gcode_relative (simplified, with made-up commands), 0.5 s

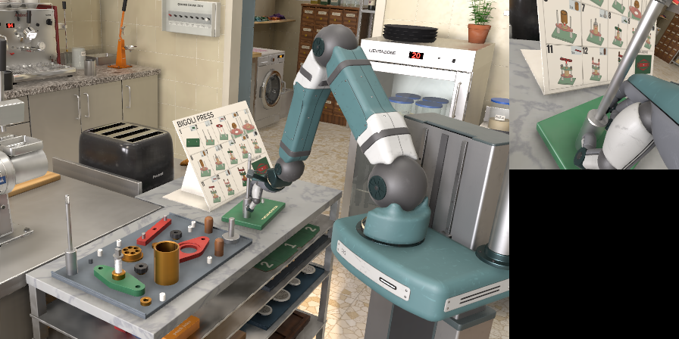R 95 -539 50, 32 -25 -91, -41 -91 10, 11, tips 18 30 107, 17 67 107, 6 44 74. Base. Camera 808 715 670, -48 -82 -33, -87 49 6

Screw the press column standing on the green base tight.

G91 G1 X-0.4 Y0.6 Z-0.3 A2.3 B-1.7 C-1.7 S0.0
M100 (thumb) 3.3 22.3 -14.5
M100 (index) 4.8 -20.0 -14.3
M100 (middle) 0.0 0.6 -3.8
